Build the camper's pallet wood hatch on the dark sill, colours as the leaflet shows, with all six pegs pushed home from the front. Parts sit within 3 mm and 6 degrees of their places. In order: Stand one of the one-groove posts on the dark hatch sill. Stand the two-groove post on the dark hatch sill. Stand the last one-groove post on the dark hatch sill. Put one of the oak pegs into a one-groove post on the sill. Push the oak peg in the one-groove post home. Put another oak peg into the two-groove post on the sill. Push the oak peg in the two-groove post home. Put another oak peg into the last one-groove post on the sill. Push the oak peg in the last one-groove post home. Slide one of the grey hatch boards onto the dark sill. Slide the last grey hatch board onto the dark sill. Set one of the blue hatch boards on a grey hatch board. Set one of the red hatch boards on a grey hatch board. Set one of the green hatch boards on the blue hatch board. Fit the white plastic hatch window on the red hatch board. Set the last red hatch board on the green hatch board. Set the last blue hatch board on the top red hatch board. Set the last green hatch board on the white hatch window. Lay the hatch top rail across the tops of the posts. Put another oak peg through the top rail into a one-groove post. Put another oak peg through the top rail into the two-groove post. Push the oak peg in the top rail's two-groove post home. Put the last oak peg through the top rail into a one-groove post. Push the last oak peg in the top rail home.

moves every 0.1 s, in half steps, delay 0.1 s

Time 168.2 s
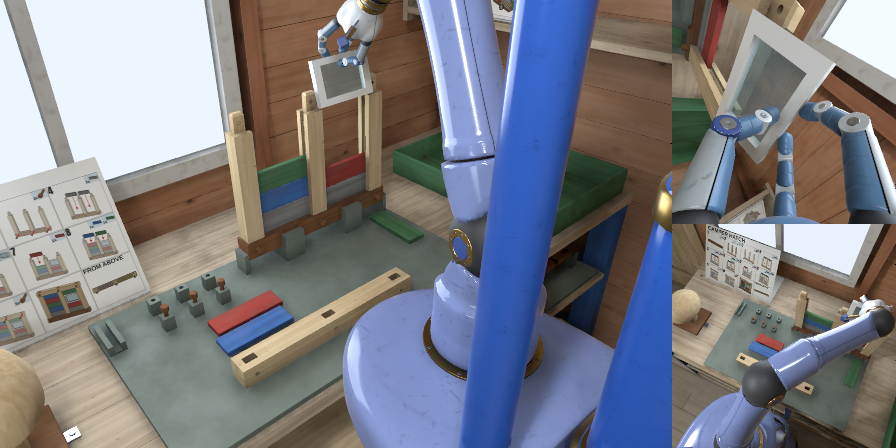C532 R496580545460576551451436559027t500486647i521514647m479514647e528522433

R489506514
R491504513
R491504509
R495502504503500501500
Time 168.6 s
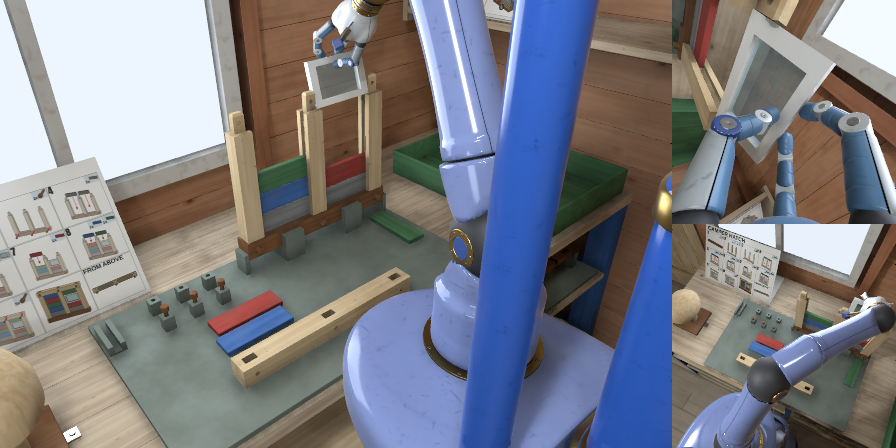C532 R494581548460576551451436559027t500486647i521514647m479514647e526524435

R502502499506500504500
R507500492510500508500
R511502486514500511500
R512504483515500513500
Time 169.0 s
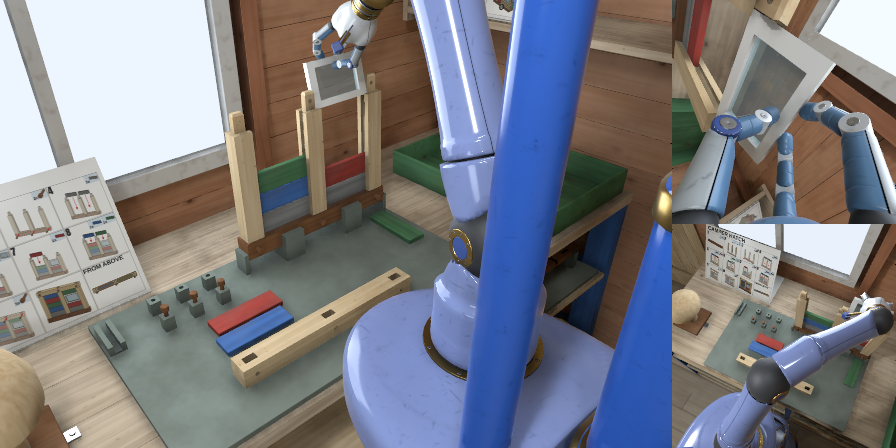C532 R494582547457572555454431555027t500486647i521514647m479514647e529521432

R513506485516500515500
R511508486516498515500
R511510486514500511500
R510510489510500508500
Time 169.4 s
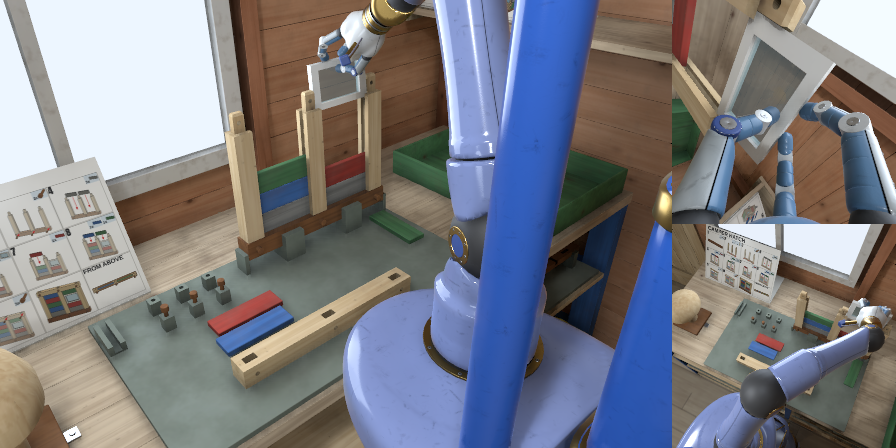C532 R497583544450561562461421547027t500486647i521514647m479514647e535518428

R506510493
R504506498
hold
hold
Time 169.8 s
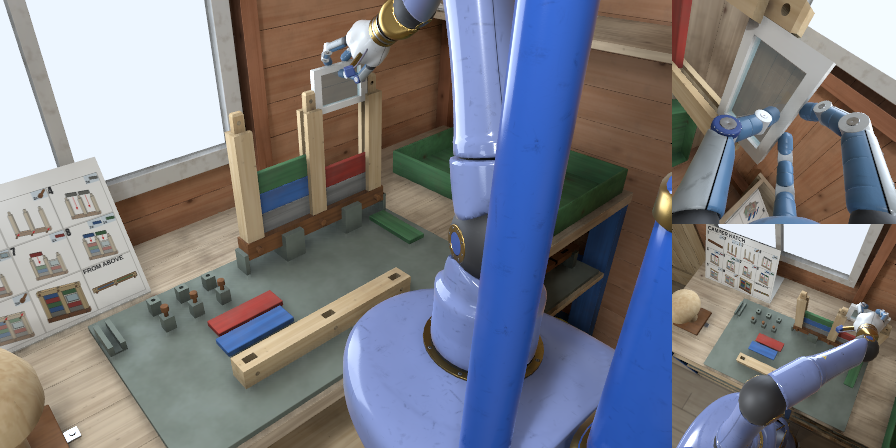C532 R498585543449557564463418544027t500486647i521514647m479514647e536518428

hold
R499514498
R499528498
R500546500501500502500
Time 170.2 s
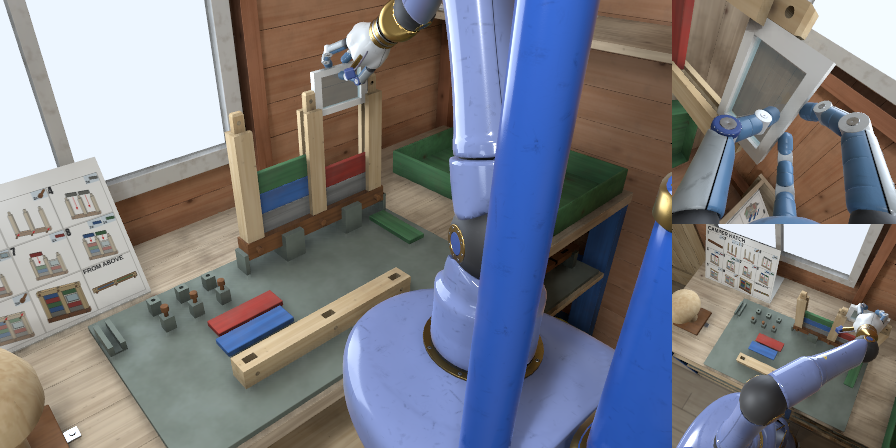C532 R498588543449557564463418544027t500486647i521514647m479514647e536519429

R500558500
R500564500e511514528
R500566500
R502566499
